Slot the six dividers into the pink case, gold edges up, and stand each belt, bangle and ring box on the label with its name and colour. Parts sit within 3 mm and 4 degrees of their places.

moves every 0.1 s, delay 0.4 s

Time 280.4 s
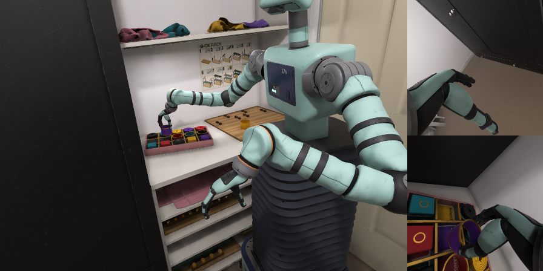C523 R435621566501600501419500558053t513506605i518572605m503572605e523590575 L504607376500600500597500524081t513510603i518411604m503410605e592584353

hold
hold
hold
R502498500
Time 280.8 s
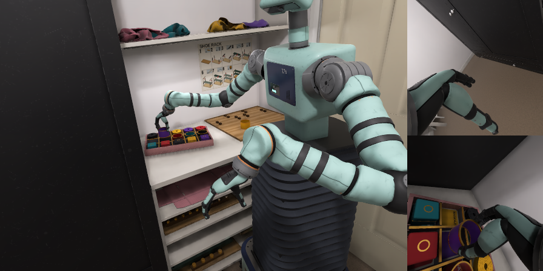C523 R433622565500600500418500557053t513506605i518572605m503572605e523590574 L504607376500600500597500524081t513510603i518411604m503410605e592584353

hold
hold
hold
R501508500
R502517501
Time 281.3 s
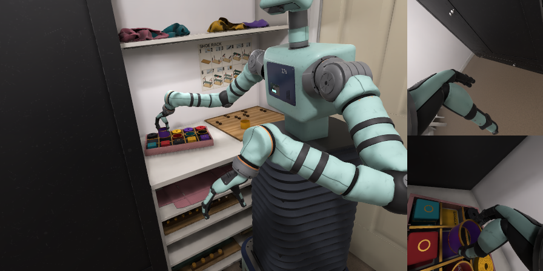C523 R434622565500600500418500557053t513506605i518572605m503572605e523590574 L504607376500600500597500524081t513510603i518411604m503410605e592584353

R502520501
R501519500
R501515500500500500500
R501510500
R501504500
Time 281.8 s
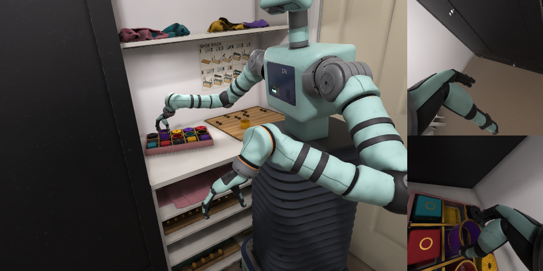C523 R434628565500600500418500557053t513506605i518572605m503572605e524591574 L504607376500600500597500524081t513510603i518411604m503410605e592584353

hold
hold
Rt500513499i500491499m500496499
Rt500504500i500497500m500499500
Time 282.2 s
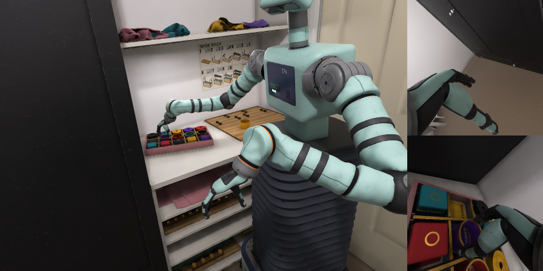C523 R434634565500600500418500557053t513506605i518572605m503572605e525592573 L504607376500600500597500524081t513510603i518411604m503410605e592584353

R500499499t500499500i500501500m500501500
Rt500499500i500501500m500501500
Rt500499500i500502500m500502500
Rt500498500i500502500m500503500
Rt500495500i500506500m500506500
Rt500493500i500507500m500508500
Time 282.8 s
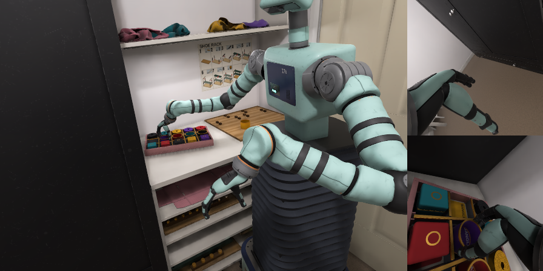C523 R434635565500600500418500557056t513504605i518573605m503573605e525592573 L504607376500600500597500524081t513510603i518411604m503410605e592584353

Rm500506500
hold
hold
hold
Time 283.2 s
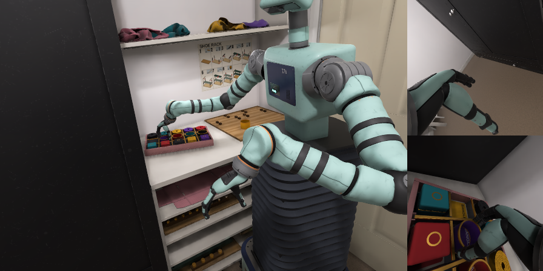C523 R434635565500600500418500557063t513501605i518577605m503577605e525592573 L504607376500600500597500524081t513510603i518411604m503410605e592584353

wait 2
R501497500
R502490501500501500500
R505483502500502500500
R515479505500506500500
R527479508500512500500e514505506
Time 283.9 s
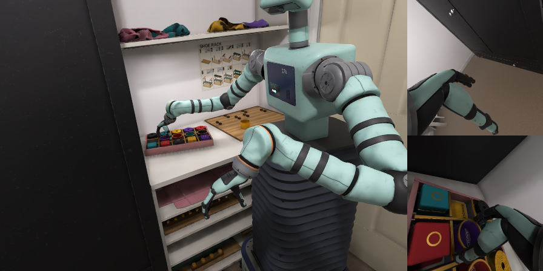C523 R434634565500600500418500557072t513497605i518581605m503582605e525592573 L504607376500600500597500524081t513510603i518411604m503410605e592584353

R535485511500516500500e520509504
R539493512500517500500e523513499
R540497512500518499500e524515496
R540499512500518499500
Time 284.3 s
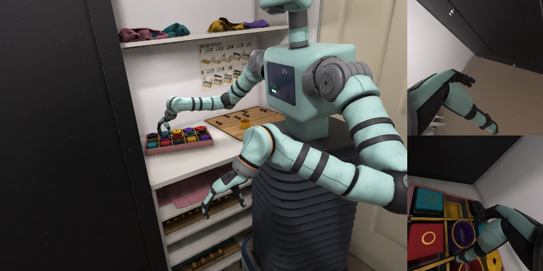C523 R438627566500600500422500563072t513497605i518581605m503582605e528593575 L504607376500600500597500524081t513510603i518411604m503410605e592584353

R540499513501518499500
R540499513501519499500
R540500513500519500500
R540500513500518500500e524515483
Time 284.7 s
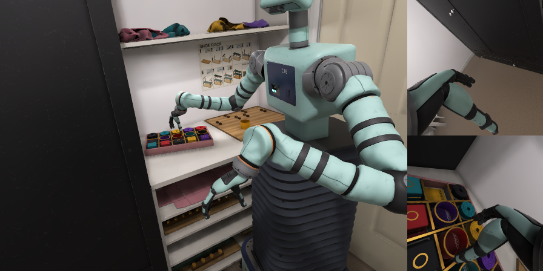C523 R455625571500600499441500581072t513497605i518581605m503582605e540600574 L504607376500600500597500524081t513510603i518411604m503410605e592584353

R540500512500518499500e522513481
R540500512501518499500
R540500513501518499500
R540500513500518499500
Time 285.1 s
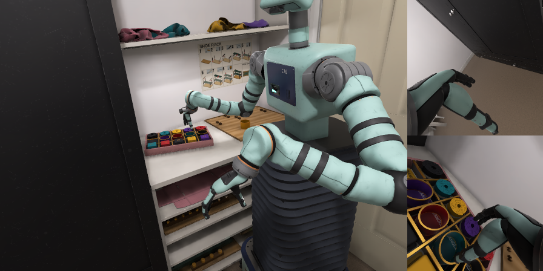C523 R472625577499600499466500594072t513497605i518581605m503582605e551607567 L504607376500600500597500524081t513510603i518411604m503410605e592584353

R540499512500518499500e516509476
R540500512501519499500e515507478
R540500512501519500500e514506478
R540500513500518499500e512505479
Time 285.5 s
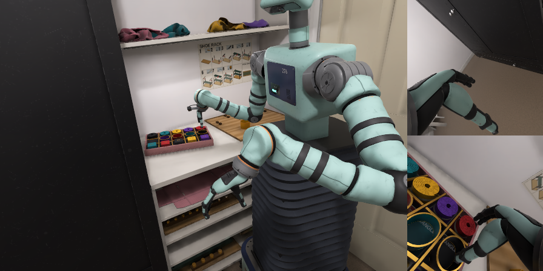C523 R489625583499600500493500600072t513497605i518581605m503582605e560612557 L504607376500600500597500524081t513510603i518411604m503410605e592584353

R540500513500518499500e509504479
R539499512500518500500e507503477
R540499513500518499500e505502478
R541501513501518499500e505501482
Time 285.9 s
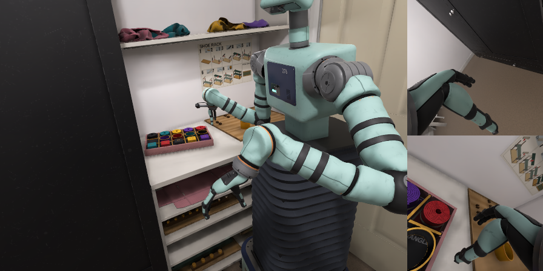C523 R507625588499600500520500598072t513497605i518581605m503582605e567615548 L504607376500600500597500524081t513510603i518411604m503410605e592584353

R542502513501519499500e510501490
R543502514500518499500e516499499
R544504515500517499500e524496504
R543507514500515500500e529494506
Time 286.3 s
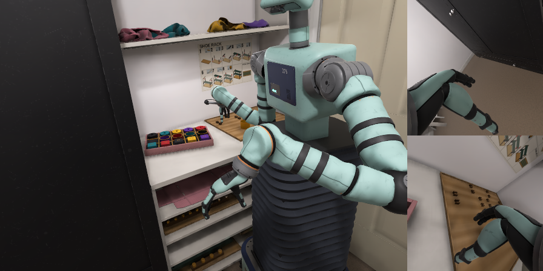C523 R524625594499600500546501589072t513497605i518581605m503582605e571616539 L504607376500600500597500524081t513510603i518411604m503410605e592584353

R534508511500510500500e528493506
R523507507500506500500e523493505
R512504503e513496503
hold
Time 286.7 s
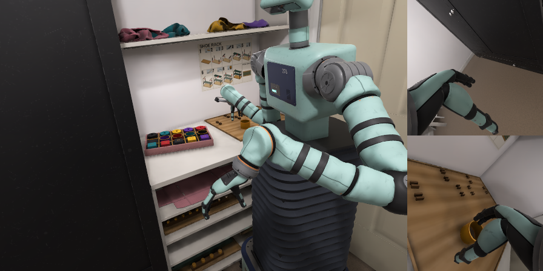C523 R543627600500600500568500573072t513497605i518581605m503582605e581614540 L504607376500600500597500524081t513510603i518411604m503410605e592584353

hold
hold
R500506502500500499500
R500512503e505498502
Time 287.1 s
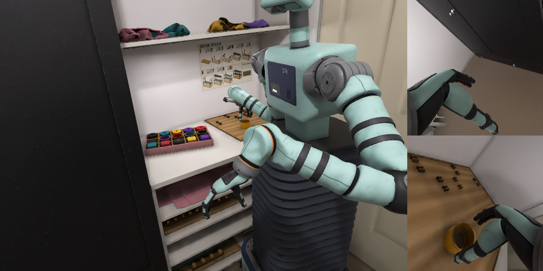C523 R552630603499600500573500568072t513497605i518581605m503582605e587612541 L504607376500600500597500524081t513510603i518411604m503410605e592584353

R500511503e505498501
R500509501
hold
R501500500
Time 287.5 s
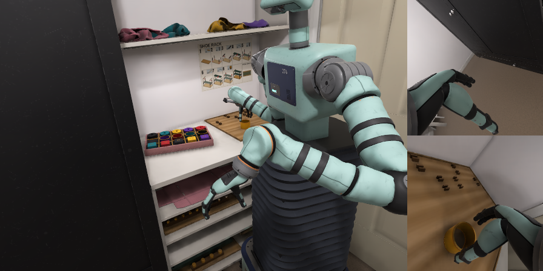C523 R551632603500600500573500568072t513497605i518581605m503582605e588612542 L504607376500600500597500524081t513510603i518411604m503410605e592584353

hold
hold
R500499501
hold
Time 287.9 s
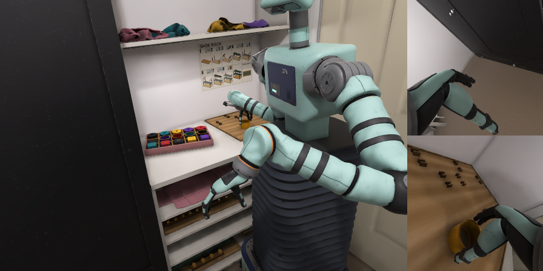C523 R551635604500600500573499568072t513497605i518581605m503582605e590611542 L504607376500600500597500524081t513510603i518411604m503410605e592584353

Rt500505500i500494500m500494500
R500500500t500511500i500488500m500489500
Rt500511500i500488500m500488500
Rt500510500i500495500m500495500
Rt500499500m501500500
Rt500506500i499496500m500499500
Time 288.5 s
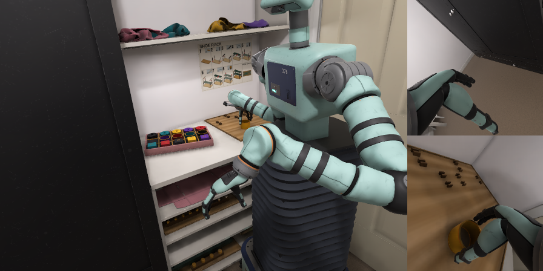C523 R551635604500600500573500568067t513499605i518578605m503579605e590611542 L504607376500600500597500524081t513510603i518411604m503410605e592584353

Rt500512500i499491500m500496500
Rt500518499i499488499m500494499
R501495501
R501487501t501517499m500494499
R499475500i500489499
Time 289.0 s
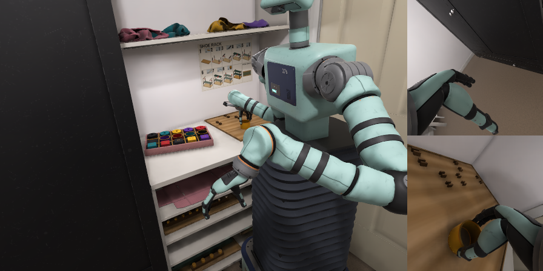C523 R551635604500600500573500568054t513505605i518571605m503572605e590611542 L504607376500600500597500524081t513510603i518411604m503410605e592584353

R497464500500499500500
R488464496500495500500
R473472491500489499500
R462482488500485499500
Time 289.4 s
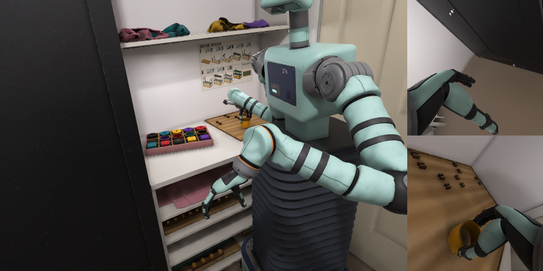C523 R551630604500600500573500568053t513505605i518571605m503571605e585613541 L504607376500600500597500524081t513510603i518411604m503410605e592584353

R458490487500483500500
R457496487500482500500e483500496
R456498487500482500500e482500494
R456499487500482500500e484500497
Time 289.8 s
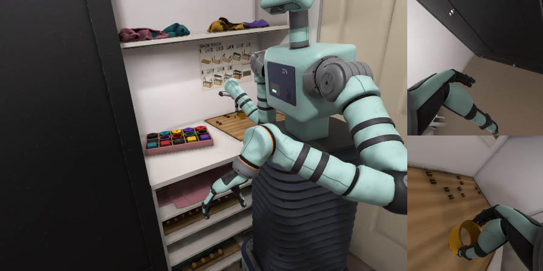C523 R540617600500600500562500578053t513505605i518570605m503571605e566616537 L504607376500600500597500524081t513510603i518411604m503410605e592584353

R456499487500482501500e488499503
R456499487500483501500e489499508
R457499487500483501500e489498511
R457499487499482501500e487498512
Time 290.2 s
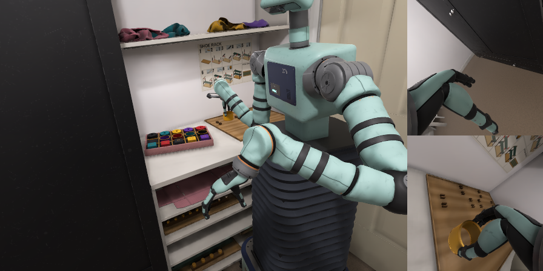C523 R520617594501600500538499592053t513505605i518570605m503571605e558616535 L504607376500600500597500524081t513510603i518411604m503410605e592584353

R456499487499482501500e486496514
R456499488500482501500
R456499487499482501500
R457499487499482501500
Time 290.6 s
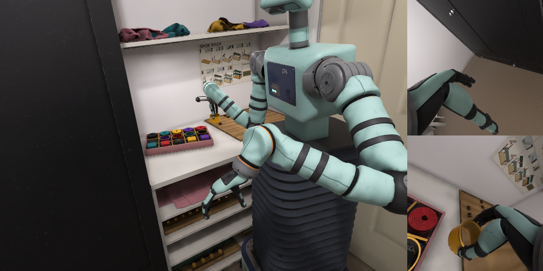C523 R500617588501600501512499599053t513505605i518570605m503571605e552616539 L504607376500600500597500524081t513510603i518411604m503410605e592584353

R456498487499482501500e483492521
R456499487499482501500e482490523
R457499487500482501500e481488522
R457498487499482501500e480486521
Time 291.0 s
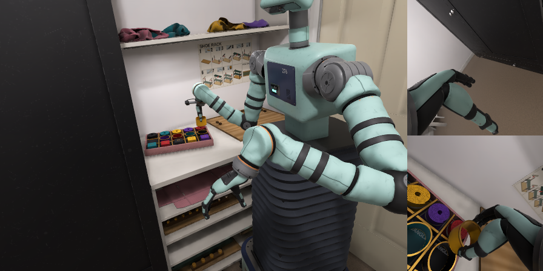C523 R480617581501600501484499599053t513505605i518570605m503571605e545613545 L504607376500600500597500524081t513510603i518411604m503410605e592584353

R456498487499482501500e478484520
R456499487499482501500e477483519
R456499487499482501500e476481517
R455499487499483501500t502518498e474479514
